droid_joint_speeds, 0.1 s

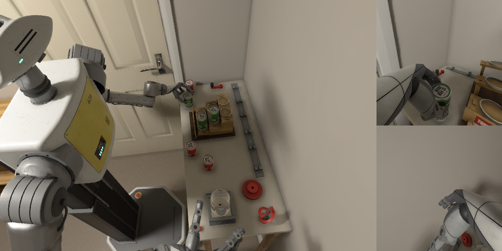R joints -13 35 20 136 -119 49 -83, 476 -256 1266, 54 84 1, 78 -49 -38, 104, tips 9 -10 133, 25 112 135, 7 113 135, -11 113 131. L joints -34 28 4 95 -26 -8 109, 353 550 876, 61 -25 -76, -54 -83 -16, 47, tips 13 -17 134, 26 -80 135, 7 -80 135, -11 -44 66. Torso joints 925. Base. Camera 464 -420 1894, -8 60 -80, 99 0 -11

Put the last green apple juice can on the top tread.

[0.01, 0.01, 0.01, 0.00, 0.00, 0.01, 0.01, 0.00, 0.000, 0.000, 0.000, 0.000, 0.000, 0.000, 0.000, 0.000, 0.000, 0.000, 0.000, 0.000, -0.19, 0.39, -0.14, 0.56, 0.12, -0.46, 0.24, 0.69, 0.000, 0.000, 0.000, 0.000, 0.000, 0.000, 0.000, 0.000, 0.000, 0.000, -0.005, -0.010, -0.005, 0.000, 0.000, 0.00]
